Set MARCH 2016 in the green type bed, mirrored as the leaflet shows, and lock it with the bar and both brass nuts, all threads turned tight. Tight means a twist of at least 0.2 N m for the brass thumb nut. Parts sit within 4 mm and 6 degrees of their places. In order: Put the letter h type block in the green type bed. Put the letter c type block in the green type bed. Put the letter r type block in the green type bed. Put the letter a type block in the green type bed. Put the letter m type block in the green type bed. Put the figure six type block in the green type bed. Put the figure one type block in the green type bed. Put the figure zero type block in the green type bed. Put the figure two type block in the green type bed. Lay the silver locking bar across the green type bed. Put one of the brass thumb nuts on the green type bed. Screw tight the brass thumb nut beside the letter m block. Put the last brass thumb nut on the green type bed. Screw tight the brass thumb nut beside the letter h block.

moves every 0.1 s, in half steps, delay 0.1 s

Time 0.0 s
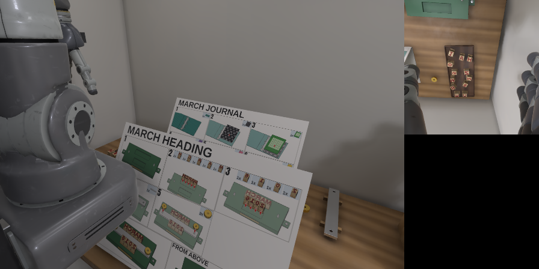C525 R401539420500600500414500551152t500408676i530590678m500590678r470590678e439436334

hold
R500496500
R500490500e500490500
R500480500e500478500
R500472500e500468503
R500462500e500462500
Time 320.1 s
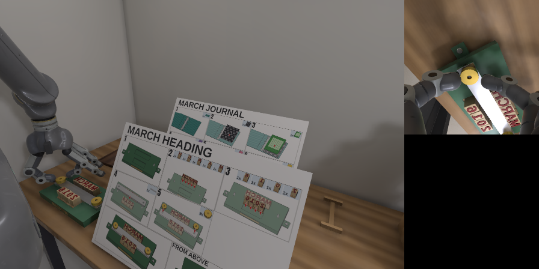C525 R393606387500600500588500548026t500474658i530615665m500523660r470614666e383453336

Ri500505495r500505496
Rr500505496
Ri500502499r500505496
Rr500505496
R500500500500488500500r500505496
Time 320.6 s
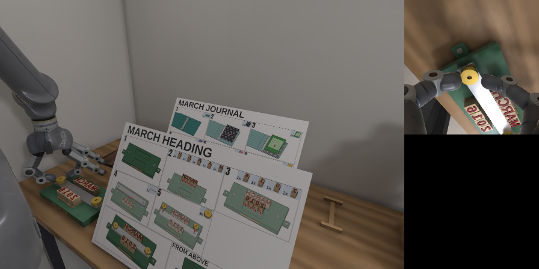C525 R393606387500600500588500548026t500474658i530625657m500523660r470619662e383453336

R500498500500464500500r500505496
R499498502500444500500
R500498500500432500500e524492511
R498500499500430500500r500502498
R498500499500438500500
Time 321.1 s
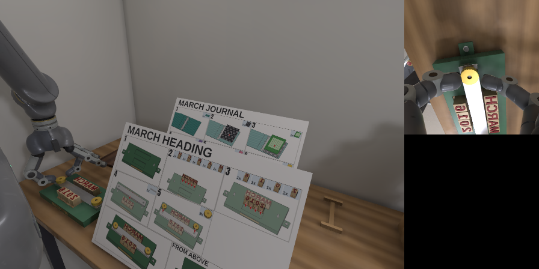C525 R393606387500600500563500578026t500474658i530625657m500523660r470623659e388451338

R499500502500458500500t500505500m500495500r500502498
R502500501500482500500
Rt500501500m500495500
R502500501t500499499m500495500
Rm500495500
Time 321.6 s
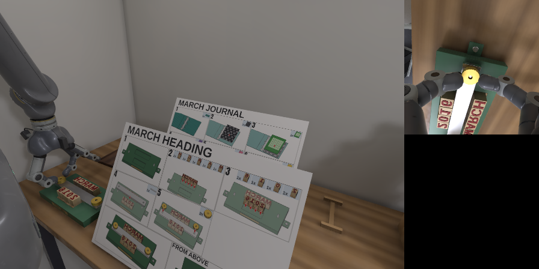C525 R393606387500600500534500594019t500476659i530625657m500519660r470622659e391450340

Rm500499500
Rt500507497i500498501m500492496r500501499
Rt500512494i500495504m500484490r500497502
Rt500516492i500493506m500477485r500494505
Ri500492506r500492506
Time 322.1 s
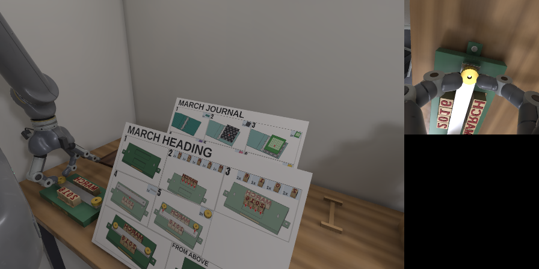C525 R393606388500600500535500594018t500476658i530621660m500517660r470618663e391450340

Rt500517491i500492506m500475484r500494504
Ri500492506r500496503
Ri500492505
Ri500492505r500502499
Ri500492505
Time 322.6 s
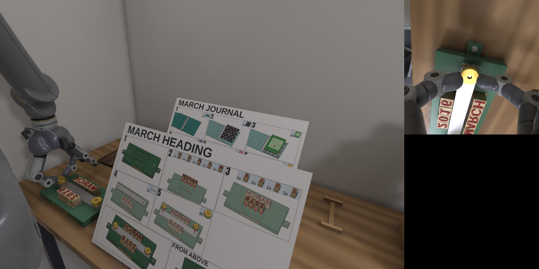C525 R393606387500600500535500594018t500476658i530608669m500517661r470608670e391450340

Ri500492505
R500502500500506500500
R500502500500516500500
R500500500500530500500
R501500498500540500500
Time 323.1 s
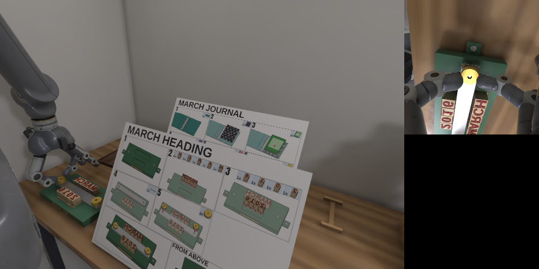C525 R393606387500600500543500590017t500476658i530599675m500517661r470609670e391450340

R501500498500546500500
R501500498500548500500
R500502500500548500500
R500502500500546500500
R501502498500540500500
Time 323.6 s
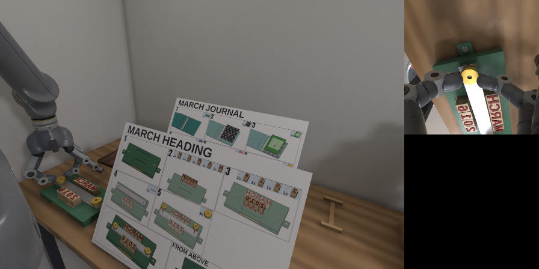C525 R393606387500600500576500565018t500476659i530599675m500517661r470609670e386452338

R501502498500532500500
R501502498500522500500
hold
hold
Rt500513493m500480489r500499500
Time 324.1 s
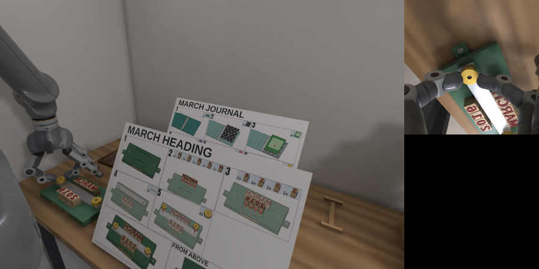C525 R393606387499600500588501548018t500476659i530599675m500517661r470609670e383453337

Rt500505498m500493497r500499500
Rt500499500m500501500r500501500
Rt500498500m500502500r500501500
Rt500496500m500504500
Rt500495500i500505497m500507500r500503498
Rt500499499i500514491m500505499r500508494
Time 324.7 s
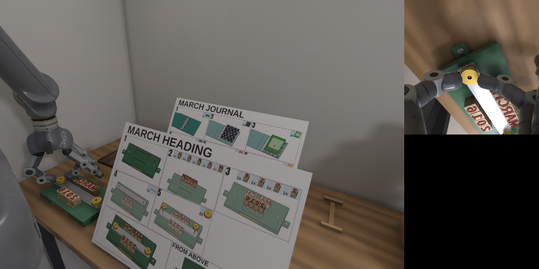C525 R393607387500600500588501548021t500474659i530599675m500519661r470609670e383453337

Rt500501499i500515490
Rt500502499i500515489r500509493
Ri500513490r500509493
Rt500501500r500507494
Rt500501500i500506496r500504496
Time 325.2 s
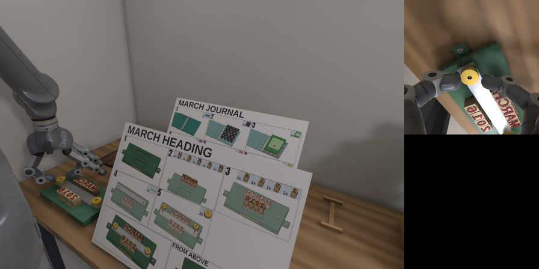C525 R393606387500600500588501548027t500474658i530619662m500524660r470620661e383453337

Rr500503497
R500500500500496500500i500501499r500503497
R500498500500478500500r500505496
R500498500502456501500e513492505
R502498501502438501500i500503497r500503497
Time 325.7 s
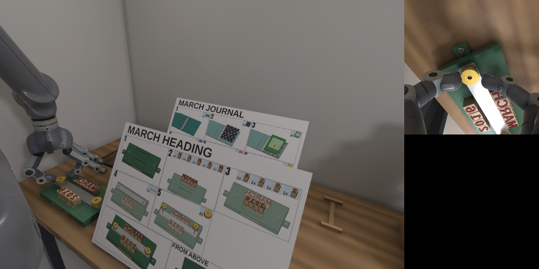C525 R393606387500600500584500554026t500474658i530623659m500524660r470622659e384453337

R500500500501428498500
R499502502500432500500
R497502501500446500500t500504500i500503497m500496500
R500500500500470500500t500505500m500495500
Rt500499500m500495500
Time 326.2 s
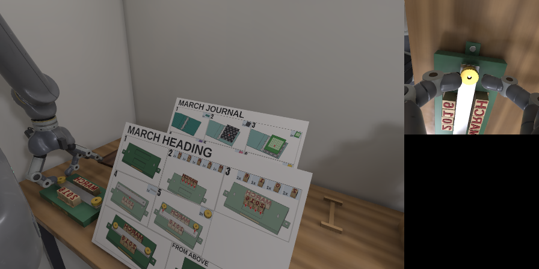C525 R393607388500600500538500592025t500475658i530622659m500523660r470625657e391451340

R502500501500500500500t500499500i500503497m500495500
Rm500495500
Rm500495500
Rt500501499m500499499
Rt500507497i500502498m500491495r500496503
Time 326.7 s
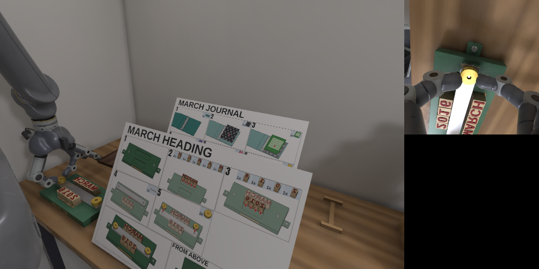C525 R393606388500600500534500594018t500475658i530621661m500516661r470625657e391450340

Rt500513493i500498501m500483489r500493506
Rt500517491i500495504m500476485r500493506
Rt500516491i500494505r500492506
Rt500517491i500495503m500475484r500492506
Ri500496502r500492505
Ri500496502r500492505
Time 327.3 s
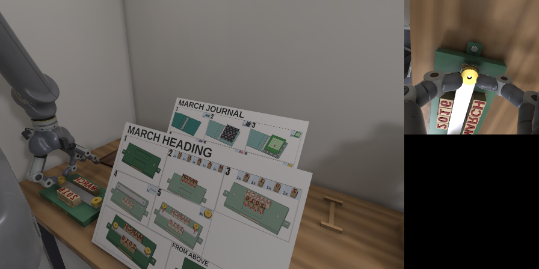C525 R393606388500600500535500594018t500476658i530611668m500517660r470614665e391450340

Ri500492505r500492505
Ri500492505r500492505
R500500500500502500500i500493504r500492505
R500500500500512500500r500491504
R501500498500524500500
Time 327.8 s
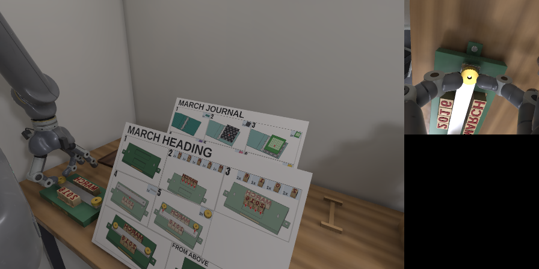C525 R393606388500600500535500594018t500476659i530601674m500517661r470602673e391450340

R501500498500536500500i500497501r500495502
R501500498500542500500
R501500498500546500500
R500500500500548500500i500497501
R501500498500546500500
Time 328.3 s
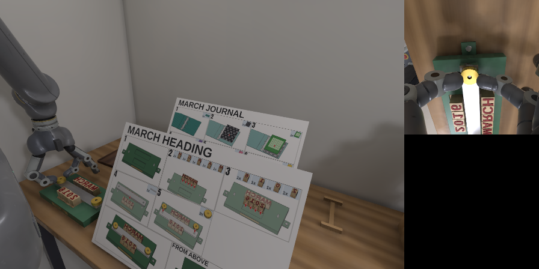C525 R393606387499600500564501577017t500476659i530597675m500517661r470594676e388451339

R501500498500544500500
R501500498500536500500
R500500500501528498500
R501500498501516498500
hold
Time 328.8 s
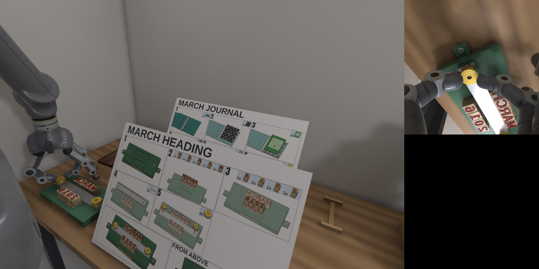C525 R393606387500600500587500550018t500476659i530595676m500517661r470594676e383453336

hold
Rt500509496m500486493
Rt500501500m500499500
Rt500498500m500501500
Rt500497500m500503500
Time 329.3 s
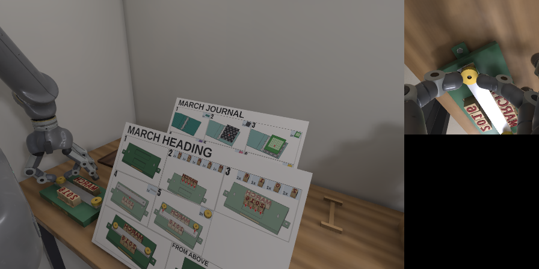C525 R393606387500600500588500548018t500475659i530595676m500517661r470594676e383453336

Rt500495500m500505500
Rt500498499i500512494m500506499r500513494
Rt500500499i500520489r500517491
Rt500502499i500520488r500517490
Ri500516489r500516489
